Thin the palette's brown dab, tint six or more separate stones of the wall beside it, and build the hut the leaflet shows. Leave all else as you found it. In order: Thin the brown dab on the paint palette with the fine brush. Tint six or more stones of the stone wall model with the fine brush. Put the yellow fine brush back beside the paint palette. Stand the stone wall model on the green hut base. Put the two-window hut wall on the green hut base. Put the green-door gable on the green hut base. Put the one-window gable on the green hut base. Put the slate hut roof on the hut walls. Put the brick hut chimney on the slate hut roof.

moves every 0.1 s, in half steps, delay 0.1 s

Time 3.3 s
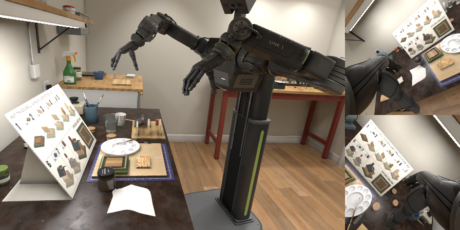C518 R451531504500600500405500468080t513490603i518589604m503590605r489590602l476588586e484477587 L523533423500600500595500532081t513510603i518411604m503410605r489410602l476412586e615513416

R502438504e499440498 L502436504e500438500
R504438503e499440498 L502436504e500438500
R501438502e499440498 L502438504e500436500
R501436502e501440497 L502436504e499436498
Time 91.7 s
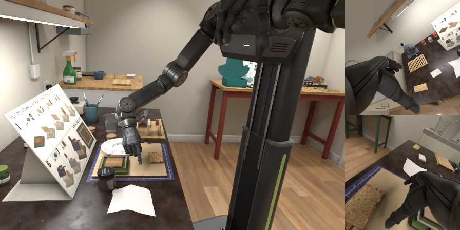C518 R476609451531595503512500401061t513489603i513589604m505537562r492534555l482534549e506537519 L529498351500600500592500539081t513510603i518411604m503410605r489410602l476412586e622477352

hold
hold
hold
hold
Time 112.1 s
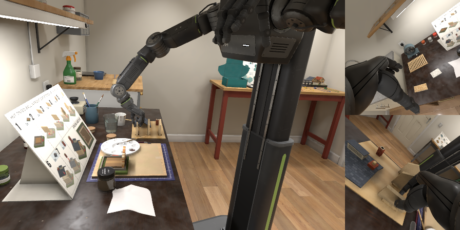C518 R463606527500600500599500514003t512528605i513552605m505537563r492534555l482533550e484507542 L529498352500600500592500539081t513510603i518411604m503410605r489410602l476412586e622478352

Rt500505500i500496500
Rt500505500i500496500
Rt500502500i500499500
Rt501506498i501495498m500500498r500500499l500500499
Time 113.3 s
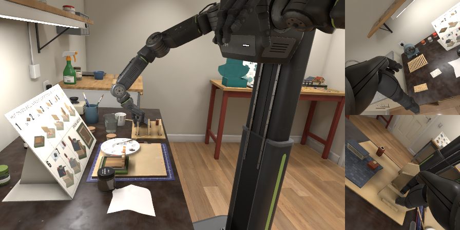C518 R463606527500600500599500514000t512532605i513549606m505537557r492534551l482533546e484507542 L529498352500600500592500539081t513510603i518411604m503410605r489410602l476412586e622478352

Rt501507497m500500499r500501499l500501499
Re509512504
R501490502
R501470502
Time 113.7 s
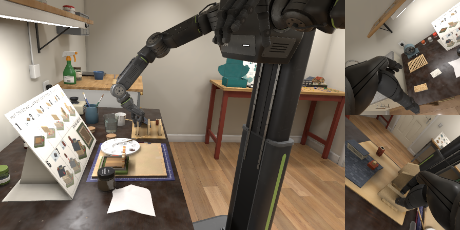C518 R463606527500600500599500514000t513532605i513549606m505537556r492534550l482534545e484508542 L529498352500600500592500539081t513510603i518411604m503410605r489410602l476412586e622478352

R501444502
R501416502
R503400496500506500500
R504396487500516500500e498436550
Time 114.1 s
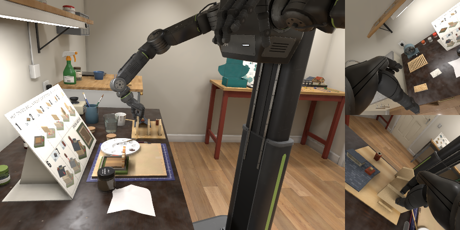C518 R463597527499600500599501514000t513532605i513549606m505537556r492534550l482534545e484504548 L529498352500600500592500539081t513510603i518411604m503410605r489410602l476412586e622477352

R507412470500534500500e502448539
R508438449499552498500e499468521
R509464433499570498500
R508482422499580498500
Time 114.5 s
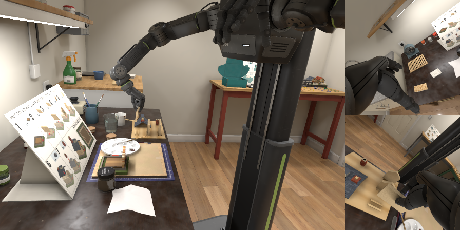C518 R464584522499600501600501495000t513532605i513549606m505537556r492534550l482534545e485495555 L529498352500600500592500539081t513510603i518411604m503410605r489410602l476412586e622477352

R508492418499584498500
R510496417497586499500
R507498416497588499500e508502512
R505498417497588499500e508500512
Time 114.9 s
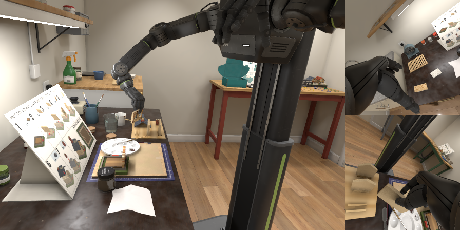C518 R465583509500600501588501452000t513532605i513549606m505537556r492534550l482534545e486495557 L529498352500600500592500539081t513510603i518411604m503410605r489410602l476412586e622477352

R501498417497588499500e507500510
R498498416497588499500e506500508
R496500417498588501500e501498502
R493500416498588501500
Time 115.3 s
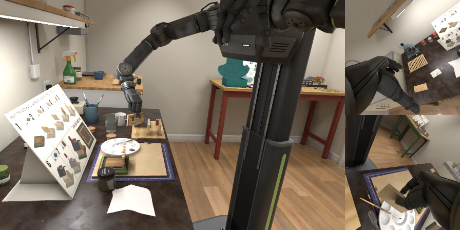C518 R464583494500600502551501414000t512532605i513549606m505537556r492534550l482534545e487495558 L529498352500600500592500539081t513510603i518411604m503410605r489410602l476412586e622477352

R492498417498588501500
R487498417496588502500
R485498422496580502500e464466455
R485498436496566502500e459456445
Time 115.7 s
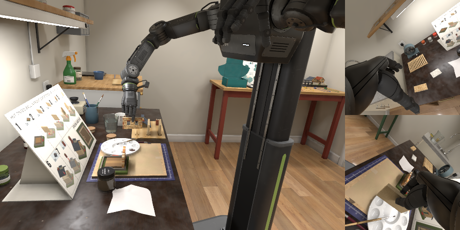C518 R462584482500600502507502400000t513532605i513549606m505537556r492534550l482534545e484492555 L529498352500600500592500539081t513510603i518411604m503410605r489410602l476412586e622477352

R489496447496552500500e460456442
R494496456496544500500e479486463
R493496454497544499500e504534491
R486496445498556501500
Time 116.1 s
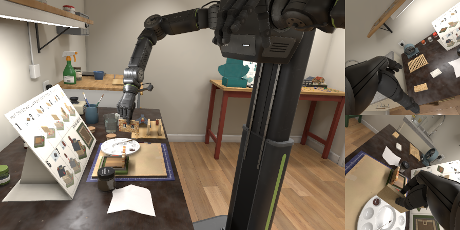C518 R461583473501600501480501402000t513532605i513549606m505537556r492534550l482534545e480489549 L529498351500600500592500539081t513510603i518411604m503410605r489410602l476412586e622477352

R475498437499572503500
R462496429497584504500
R458496425497590504500
R457496423497592504500
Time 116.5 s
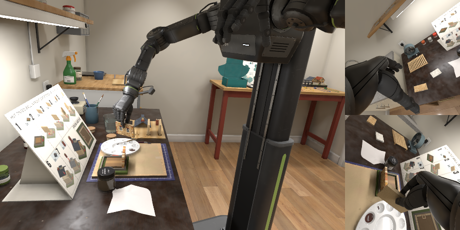C518 R457583462502600501444502417000t512532605i513549606m505537556r492534550l482534545e484504546 L529498352500600500592500539081t513510603i518411604m503410605r489410602l476412586e622477352

R458498421499590503500
R458498421499590503500e503562395
R459502422499588503500e502552380
R461512428499582503500
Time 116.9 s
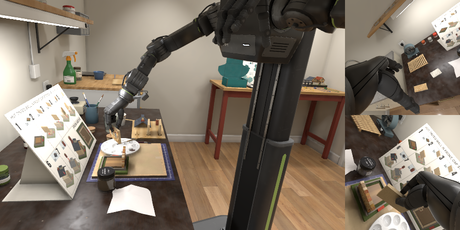C518 R450583450501600500412501453000t512532605i513549606m505537556r492534550l482534545e485515532 L529498351500600500592500539081t513510603i518411604m503410605r489410602l476412586e622477352

R466528437501572502500
R477554455501552502500
R489570474501532502500
R497570490501516502500
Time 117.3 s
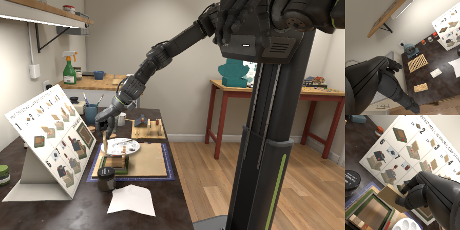C518 R445590441501600499401500483000t512532605i513549606m505537556r492534550l482534545e488521515 L529498351500600500592500539081t513510603i518411604m503410605r489410602l476412586e622478352

R500558500
R502538504
hold
hold
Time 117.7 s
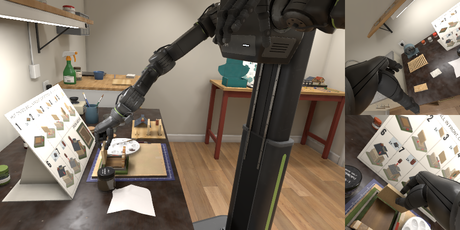C518 R445597440500600499401500486000t512532605i513549606m505537556r492534550l482534545e491524511 L529498352500600500592500539081t513510603i518411604m503410605r489410602l476412586e622478352

hold
hold
hold
R504498503499502503500
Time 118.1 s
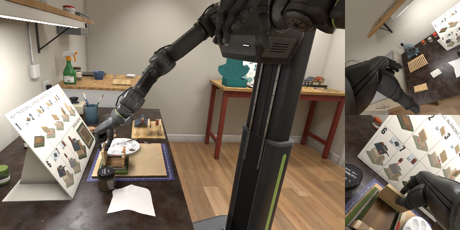C518 R445598440500600500401500486000t512532605i513549606m505537556r492534550l482534545e491524511 L529498351500600500592500539081t513510603i518411604m503410605r489410602l476412586e622478352

R505498502498504514500
R509500500496506522500
R509504500
R507506501e506504495
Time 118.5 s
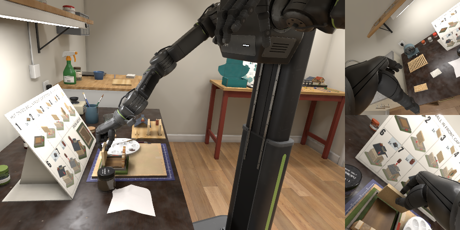C518 R445598440493600499401493488000t512532605i513549606m505537556r492534550l482534545e492525511 L529498351500600500592500539081t513510603i518411604m503410605r489410602l476412586e622478352

R504510503498502505500e503500492
R501512502
R501514502
R501514502
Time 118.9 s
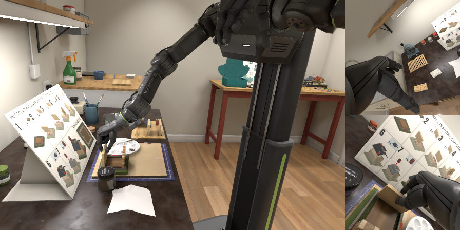C518 R446600440489599498401489489000t512532605i513549606m505537556r492534550l482534545e493526510 L529498351500600500592500539081t513510603i518411604m503410605r489410602l476412586e622477352

R502514504
R501512502
R501510502
hold
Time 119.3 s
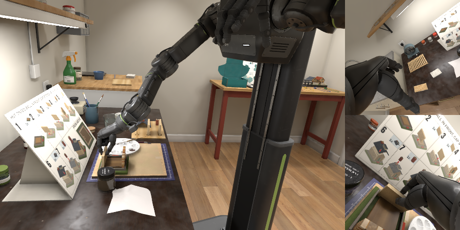C518 R446602440489599498401489489000t512532604i513549606m505537556r492534550l482534545e494527509 L529498351500600500592500539081t513510603i518411604m503410605r489410602l476412586e622477352

Rt501506498i501492497r500501499
R501498502
hold
hold
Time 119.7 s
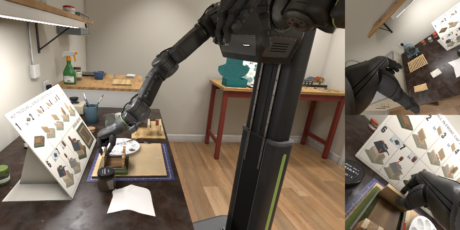C518 R446602440489599498401489489000t512532604i513548605m505537556r492535549l482534545e494527509 L529498351500600500592500539081t513510603i518411604m503410605r489410602l476412586e622477352

hold
hold
hold
hold
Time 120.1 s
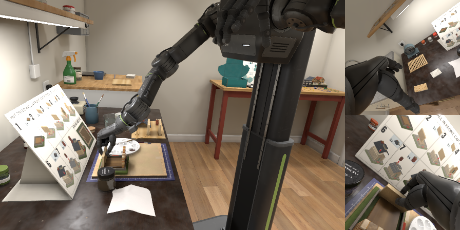C518 R445602440489599498401489489000t512531605i513548605m505537556r492535549l482534545e494527509 L529498351500600500592500539081t513510603i518411604m503410605r489410602l476412586e622477352

hold
hold
hold
hold
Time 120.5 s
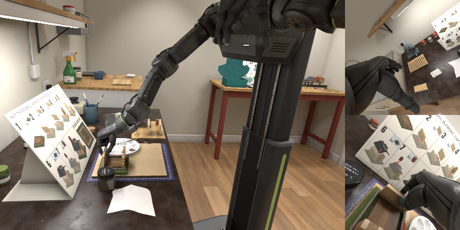C518 R445602440489599498401489489000t512531605i513548605m505537556r492535549l482534545e494527509 L529498351500600500592500539081t513510603i518411604m503410605r489410602l476412586e622477352

hold
Rt501503499i501497499
R502500504t500501500i500499500
Rt500499500i500501500
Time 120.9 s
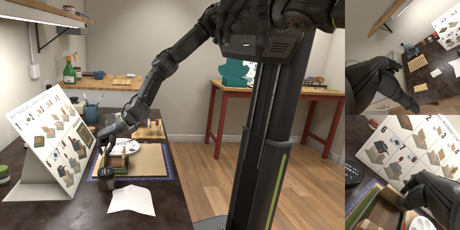C518 R445602440489599498401489489000t512531605i513549605m505537556r492535549l482534545e494527509 L529498351500600500592500539081t513510603i518411604m503410605r489410602l476412586e622477352

Rt500498500i500501500
Rt500498500i500502500
Rt500497500i499503500
R501498502t500495500i499505500m500500502r500500502l500500501
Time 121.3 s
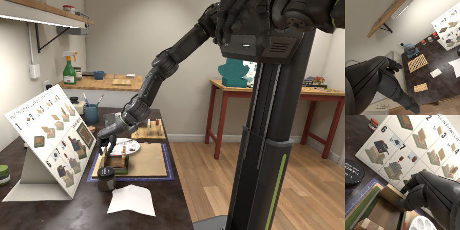C518 R446602440489599498401489489003t512529605i513551606m505537556r492535549l482534545e494527509 L529498351500600500592500539081t513510603i518411604m503410605r489410602l476412586e622477352

Rm500499503r500499504
Ri500502500m500499503l500500501
Rm500499503r500499504l500500501
Rm500500502r500500502l500500501
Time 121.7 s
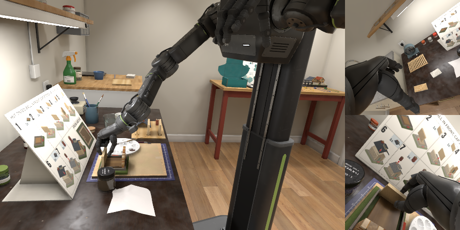C518 R446602440489599498401489489008t512525605i513555606m505536559r492534554l482534546e494527509 L529498351500600500592500539081t513510603i518411604m503410605r489410602l476412586e622477352

Rm500500502r500500502l500500501
Rl500500501
Rm500500502l500500501
Rm500501501l501499503
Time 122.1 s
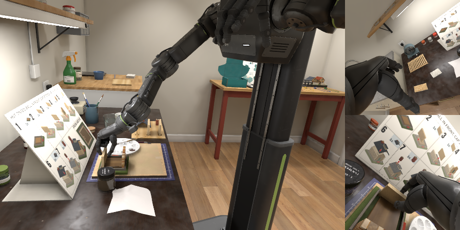C518 R446602440489599498401489489008t512525605i513555606m506536561r492534555l482534548e494527509 L529498351500600500592500539081t513510603i518411604m503410605r489410602l476412586e622477352

hold
Rl500500501
R501490502
R501474502
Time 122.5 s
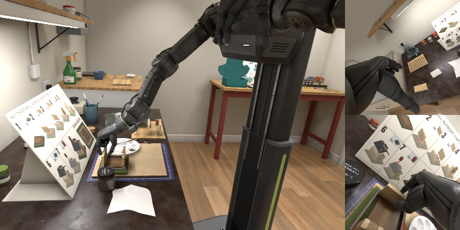C518 R446602440489599498401489489008t512524605i513555606m506537562r492534555l482533550e494527509 L529498351500600500592500539081t513510603i518411604m503410605r489410602l476412586e622477352

R502450504
R503428510l501499501
R516424532t501498500i500501500
R532440569501498497500e483480591
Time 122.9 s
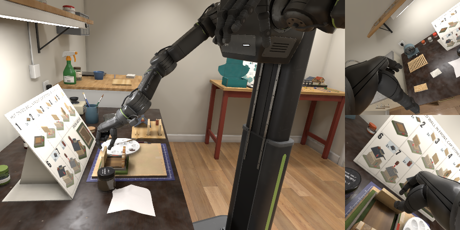C518 R446593441489599498401489489009t512524605i513555606m506537562r492534556l482533550e491525514 L529498351500600500592500539081t513510603i518411604m503410605r489410602l476412586e622477352

R553464605t500498500e493482620
R567482632502498495500
R574494646501500493500
R577498652501500493500
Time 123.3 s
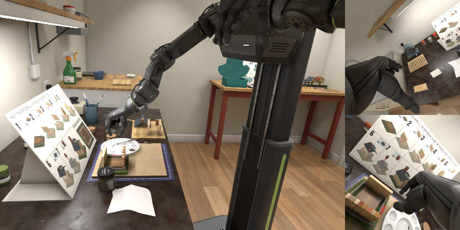C518 R455588459491600498401491488011t513522605i513556606m506537562r492534556l483532550e491522535 L529498352500600500592500539081t513510603i518411604m503410605r489410602l476412586e622477352

R577500654501500493500
R579500653e540456632
R579500653504500494500e542444627
R579502653504500494500
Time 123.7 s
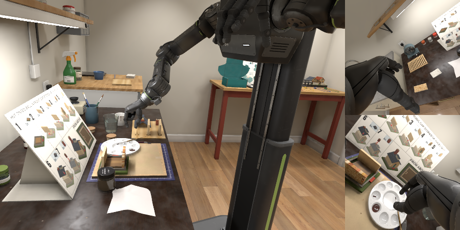C518 R466588482494600498401493488011t513522605i513556606m506537562r492534556l483532550e497516556 L529498352500600500592500539081t513510603i518411604m503410605r489410602l476412586e622477352

R579502653503498492500
R579500653
R579500653501498493500
R579500653
